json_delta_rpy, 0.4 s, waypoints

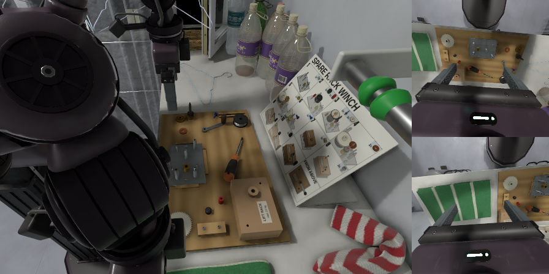R 352 -367 275, 0 0 -100, 0 100 0, 110. L 373 -8 322, 0 0 -100, 0 100 0, 110. Base. Camera 411 -461 626, 6 69 -72, 100 -9 0

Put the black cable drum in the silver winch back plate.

{"right": {"position": {"x": 2.5, "y": -4.1, "z": -2.5}, "rotation": {"roll": 0.2, "pitch": 0.1, "yaw": -0.1}}, "left": {"position": {"x": 2.8, "y": -4.4, "z": -1.1}, "rotation": {"roll": 0.1, "pitch": 0.1, "yaw": 0.0}}, "base": {"forward": 0.4, "left": -0.5, "turn_left": 0.0}}
